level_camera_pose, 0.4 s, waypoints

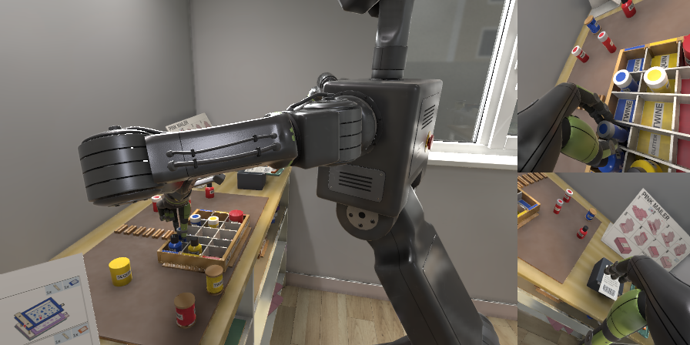R 141 251 1125, 1 100 0, -97 1 23, 96, tips 15 -12 123, 21 106 124, 4 106 125, -13 107 122, -28 104 102. L -213 430 743, 0 100 0, 46 0 -89, 26, tips 15 -25 125, 24 -66 126, 7 -68 125, -10 -43 56, -22 -42 51. Base. Camera 1301, 0 33 94, 100 0 0
R535563531501600500403501523096t500500500i500500500m500500500r500500500l500500500 L447607436500600500546500411026t500500500i500500500m500500500r500500500l500500500 B500500500

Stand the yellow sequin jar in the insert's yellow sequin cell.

L446604436500600499545499411034t500505500i500493500m500494500r500502508l500502505
